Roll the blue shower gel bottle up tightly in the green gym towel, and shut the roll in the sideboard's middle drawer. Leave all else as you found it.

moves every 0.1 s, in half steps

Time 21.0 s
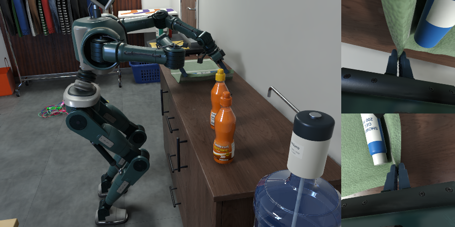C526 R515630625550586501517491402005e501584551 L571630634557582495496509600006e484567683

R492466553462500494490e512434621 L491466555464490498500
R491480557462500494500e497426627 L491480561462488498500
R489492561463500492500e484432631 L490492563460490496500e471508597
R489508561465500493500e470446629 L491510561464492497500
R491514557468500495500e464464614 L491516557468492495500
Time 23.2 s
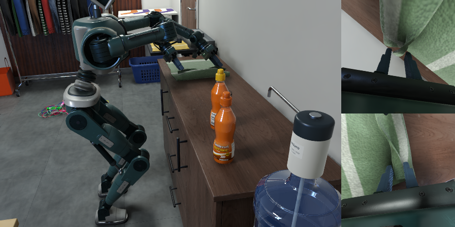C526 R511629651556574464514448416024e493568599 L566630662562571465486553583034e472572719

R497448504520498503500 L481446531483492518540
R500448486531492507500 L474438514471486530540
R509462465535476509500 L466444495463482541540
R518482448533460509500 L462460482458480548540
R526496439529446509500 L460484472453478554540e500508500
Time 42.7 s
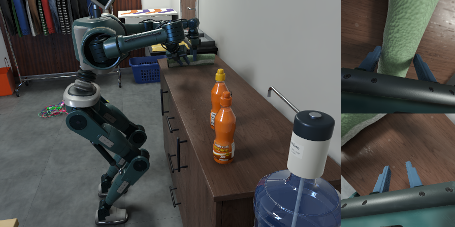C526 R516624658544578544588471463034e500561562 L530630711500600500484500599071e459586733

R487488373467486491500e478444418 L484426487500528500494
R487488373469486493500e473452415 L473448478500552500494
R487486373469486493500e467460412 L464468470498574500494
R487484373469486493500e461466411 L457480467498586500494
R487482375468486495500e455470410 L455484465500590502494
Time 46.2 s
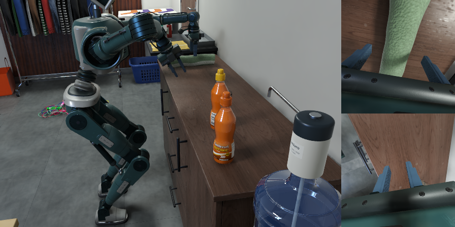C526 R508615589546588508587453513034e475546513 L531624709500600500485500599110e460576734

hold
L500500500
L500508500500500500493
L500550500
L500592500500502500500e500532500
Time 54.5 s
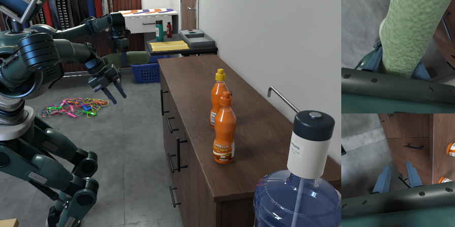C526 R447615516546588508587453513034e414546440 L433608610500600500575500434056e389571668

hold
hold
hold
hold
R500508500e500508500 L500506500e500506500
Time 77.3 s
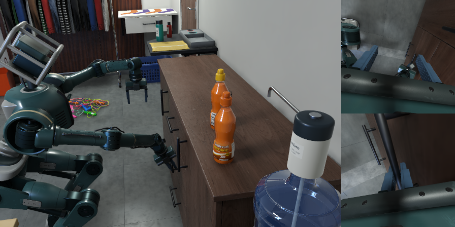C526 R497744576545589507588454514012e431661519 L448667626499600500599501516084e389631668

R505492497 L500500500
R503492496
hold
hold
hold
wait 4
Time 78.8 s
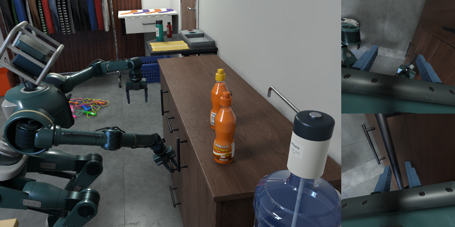C526 R496743575546589507588454514031e432660517 L448667626499600500599501516084e389630668

R496484501
R480456499
R464438486
R452436472e534422440
R446442455e527426431 Le498494500
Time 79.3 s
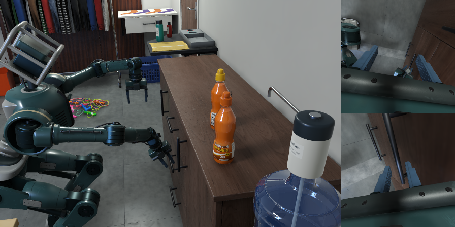C526 R491734574546588507587453514031e438648508 L448667626499600500599501516084e389631668

R441450436
R437452423
R436456419
R449466437
R474484470
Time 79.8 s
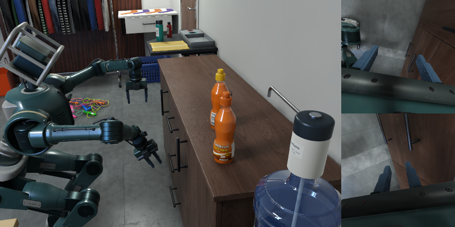C526 R474720555547588508587453514031e441634487 L448667626499600500599501516084e389630668

hold
R500502498
hold
hold
hold
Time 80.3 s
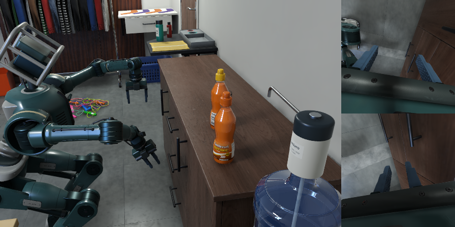C526 R473720554546588507587453514031e441633486 L448667626499600500599501516084e389630668

hold
hold
hold
hold
hold
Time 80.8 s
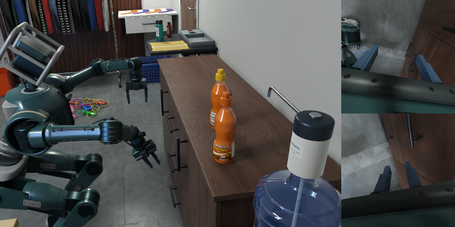C526 R473720554546588507587453514031e441633486 L448667626499600500599501516084e389630668

done
